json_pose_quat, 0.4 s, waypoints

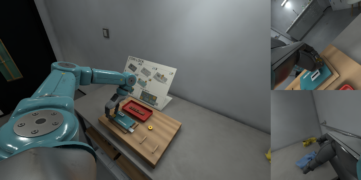R 425 -269 226, 36 77 -53, 92 -38 6, 96, tips 15 -12 123, 21 106 124, 4 106 125. L 300 529 84, 0 0 -100, 99 16 0, 18, tips 25 -31 124, 24 -66 125, 4 -63 125. Base. Head 55 34. Camera 124 72 570, 48 68 -55, 82 -58 0
{"right": {"position": [0.425, -0.269, 0.226], "rotation": [0.246, -0.718, -0.498, -0.419], "gripper": 0.096, "thumb": [0.015, -0.012, 0.123], "index": [0.021, 0.106, 0.124], "middle": [0.004, 0.106, 0.125]}, "left": {"position": [0.300, 0.529, 0.084], "rotation": [0.001, 0.646, 0.763, -0.002], "gripper": 0.018, "thumb": [0.025, -0.031, 0.124], "index": [0.024, -0.066, 0.125], "middle": [0.004, -0.063, 0.125]}, "base": [0.000, 0.000, 0.000], "head": [0.953, 0.588]}

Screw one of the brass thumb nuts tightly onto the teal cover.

{"left": {"position": [0.314, 0.510, 0.107], "rotation": [0.001, 0.537, 0.844, -0.001], "gripper": 0.031, "thumb": [0.018, -0.024, 0.124], "index": [0.024, -0.070, 0.125], "middle": [0.006, -0.069, 0.125]}, "head": [0.952, 0.588]}
